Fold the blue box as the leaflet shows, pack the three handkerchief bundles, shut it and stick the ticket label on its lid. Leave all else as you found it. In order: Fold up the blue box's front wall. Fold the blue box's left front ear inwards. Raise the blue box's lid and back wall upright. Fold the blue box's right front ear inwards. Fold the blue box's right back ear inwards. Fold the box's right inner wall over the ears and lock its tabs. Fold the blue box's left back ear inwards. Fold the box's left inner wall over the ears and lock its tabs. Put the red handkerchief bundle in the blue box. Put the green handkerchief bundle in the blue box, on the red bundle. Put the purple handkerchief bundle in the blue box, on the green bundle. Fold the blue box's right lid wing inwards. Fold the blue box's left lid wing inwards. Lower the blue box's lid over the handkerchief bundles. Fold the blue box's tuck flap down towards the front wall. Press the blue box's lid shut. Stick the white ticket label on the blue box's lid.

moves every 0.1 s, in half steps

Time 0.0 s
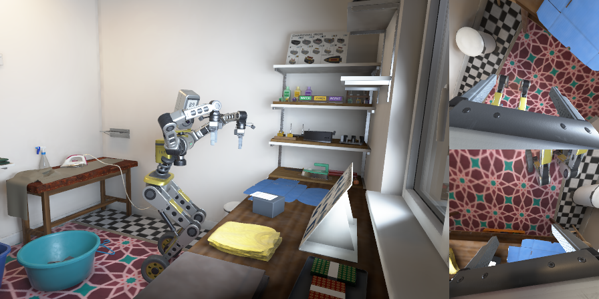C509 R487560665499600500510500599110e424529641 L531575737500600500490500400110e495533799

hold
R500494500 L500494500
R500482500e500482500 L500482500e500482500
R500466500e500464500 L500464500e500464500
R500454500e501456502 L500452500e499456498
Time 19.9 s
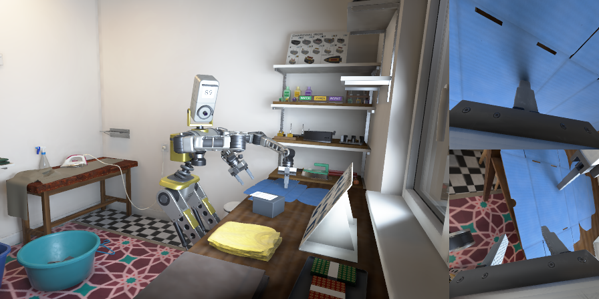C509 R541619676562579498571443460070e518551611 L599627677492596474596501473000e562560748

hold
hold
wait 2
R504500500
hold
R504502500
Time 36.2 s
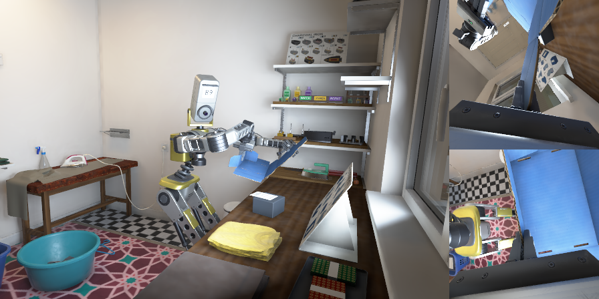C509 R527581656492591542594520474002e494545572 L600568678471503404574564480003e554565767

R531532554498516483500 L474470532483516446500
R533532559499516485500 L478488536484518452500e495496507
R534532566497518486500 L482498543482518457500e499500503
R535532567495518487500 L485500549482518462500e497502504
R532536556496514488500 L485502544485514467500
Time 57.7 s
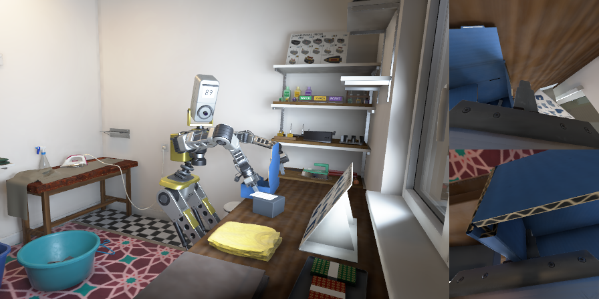C509 R553626622549585482536500593009e500537580 L599610691513571431580451465000e542562783

L538546460493506490500
L506544468
L480538479501500497500
L446522508511498494500
L417506535522496491500
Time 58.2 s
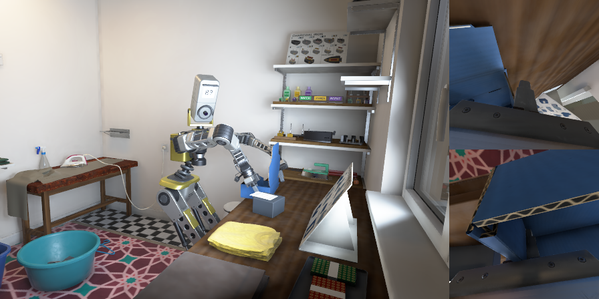C509 R553626622549585482536500593009e500537580 L596619686515571432577448463000e544565780

L407496522532502479500
L412498496538514469500
L428498475543530466500
L444498462549542468500
L461498452549548469500e566494420
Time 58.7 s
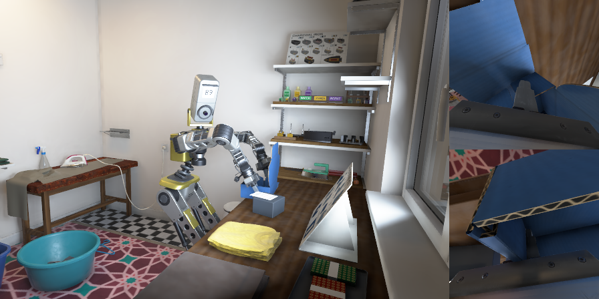C509 R553625622549585482535500594009e500537580 L573618683528587460547451426000e546562778

L477500447549550468500e568492406
L486502444546550467500e561492400
L494502442541550467500e550486397
L512502442541548467500
L528500442538544469500
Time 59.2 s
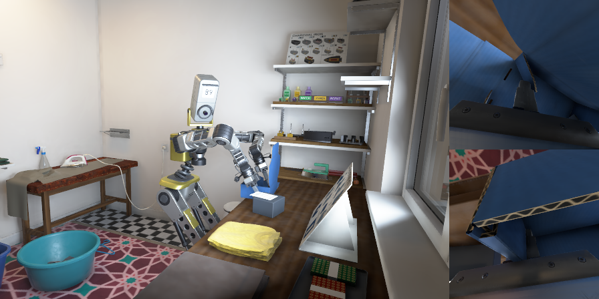C509 R553626622549585481536500593009e500537580 L573618668543588481493483402000e561558751

L528486458524534481500
L515470481511522492500
L483452507502516499500
L452444530498514505500
R500506500 L449452565491516514500
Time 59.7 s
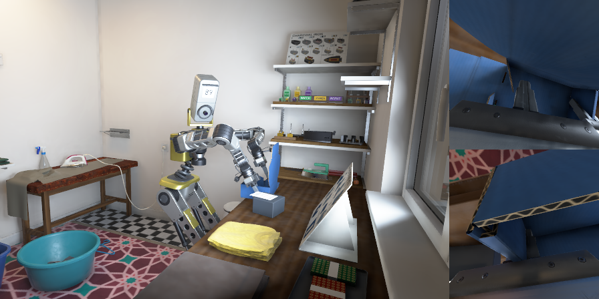C509 R553626622549585482536500593009e500537580 L571609667544588480474491404000e562552748

L462468595486520521500
L475482612482516530500
L487494617481506537500
L496506617479488547500
L501512614480472556500
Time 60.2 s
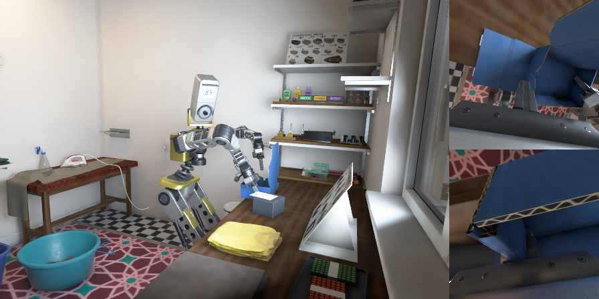C509 R553625622549585482535500594009e500537580 L564605700511591460479463409000e538554787

L505516608481464555500
L506520601485462549500
L505536595486466534500
L501550588486470521500e428506531
Re502508499 L499556575489476513500e440508523
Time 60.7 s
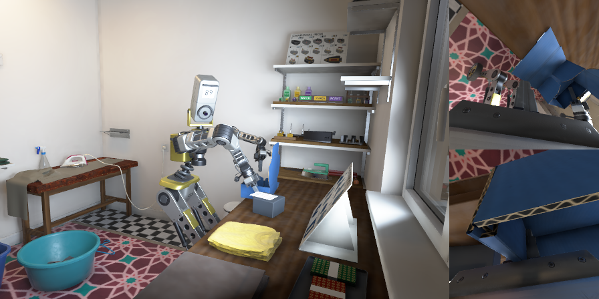C509 R553626622549585482535500594009e500537580 L565614726495585447522449417000e515556800

L498554560491482509500
L500534534496490505500
hold
hold
hold
L500500500
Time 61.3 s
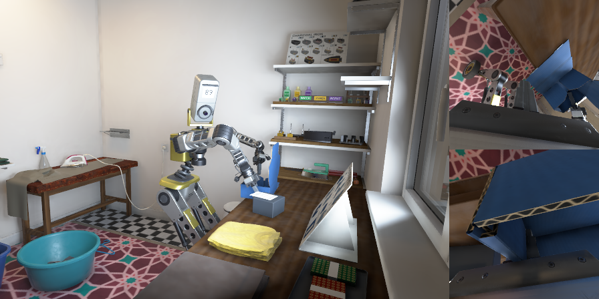C509 R553625622549585482536500593009e500537579 L565620732496583444528447420000e509557802

L502504499
L508526494498502501500
L515550485496504502500
L508560476496504502500
L495556469496502502500
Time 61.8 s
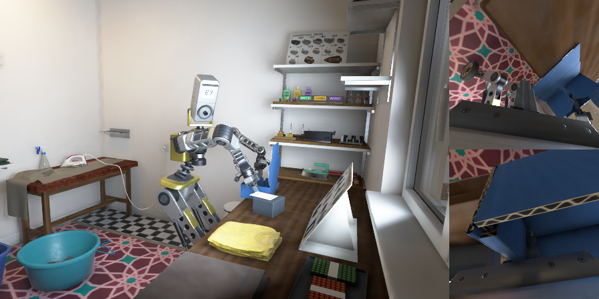C509 R553626622549585482536500593009e500537579 L567629729493581442527446420000e516557800

L487532462496500502500
L487502457496500500500
L495464464493504499500
L502434470488508499500
L506422465487510498500
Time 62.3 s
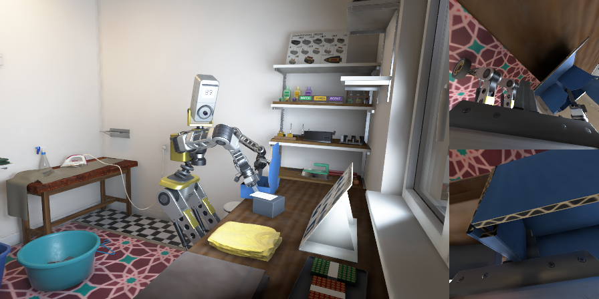C509 R553625621549585481536501593009e499537579 L565624720491577437524440423000e519557799

L511424460493512495500
L515428456499514489500
L517432450502516483500
L518440443508518477500
L517448437515518472500
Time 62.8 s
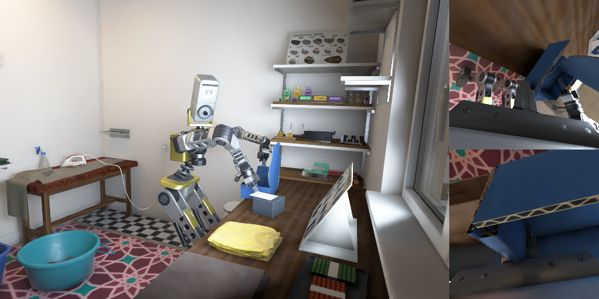C509 R553626622549585481537500593009e500537579 L569606706494580441503441419000e526556795

L514456432519520467500
L510462429523522466500e568478449
L507470427526524468500e577468432
L501480425529524469500e578466421
L494492429517524476500e559474431
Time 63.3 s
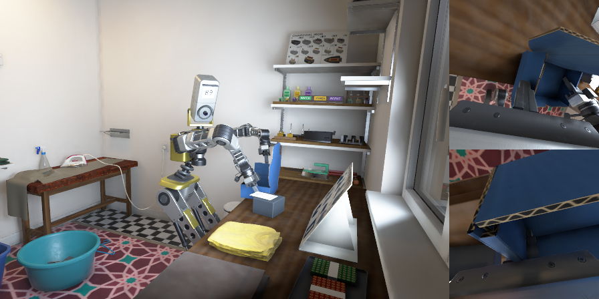C509 R553626622548585481536500593009e500537579 L570597686509592461469465411000e545550779

L492504437502522483525
L499522469494514489500
L507536496492508493540
L508546507489504497540
L507548501486502496531
